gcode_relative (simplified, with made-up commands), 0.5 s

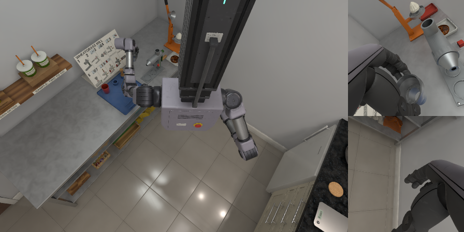R 201 -386 55, -15 -36 -92, 93 26 -25, 96, tips 15 -12 123, 26 105 124, 5 106 125, -16 106 122, -40 102 103. L 616 364 259, 0 1 -100, -89 46 0, 51, tips 15 -15 124, 23 -80 125, 5 -81 125, -12 -42 56, -28 -40 51. Base. Camera -543 144 1475, 46 -6 -88, -1 -100 7

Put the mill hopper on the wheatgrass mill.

T2 G91 G1 X57.7 Y-110.9 Z41.2 A-0.2 B-0.1 C-19.2 S36.0
